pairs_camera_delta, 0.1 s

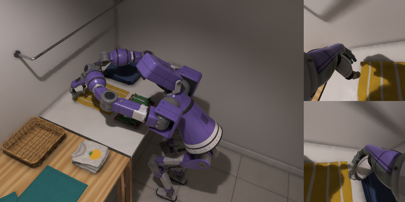R -395 -205 1811, -7 74 67, -52 -60 61, 38, tips 15 20 124, 21 73 125, 4 74 126, -13 74 122. L -496 -61 1650, -4 71 71, 99 -8 14, 38, tips 15 -20 124, 21 -73 125, 4 -74 126, -13 -74 122. Base. Camera 2032, 5 -72 -69

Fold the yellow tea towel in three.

R: position x=-9 y=+4 z=+0 rotation rx=+2.5 ry=-4.5 rz=-5.2 grip=-1 thumb thumb_x=+0 thumb_y=+0 thumb_z=+0 index index_x=+0 index_y=+0 index_z=+0 middle middle_x=+0 middle_y=+0 middle_z=+0 ring ring_x=+0 ring_y=-1 ring_z=+0 | L: position x=-3 y=-4 z=+8 rotation rx=-2.0 ry=+4.5 rz=+5.3 grip=+1 thumb thumb_x=+0 thumb_y=+0 thumb_z=+0 index index_x=+0 index_y=+1 index_z=+0 middle middle_x=+0 middle_y=+0 middle_z=+0 ring ring_x=+0 ring_y=+1 ring_z=+0 | base forward=+0 left=+0 turn_left=+0.0
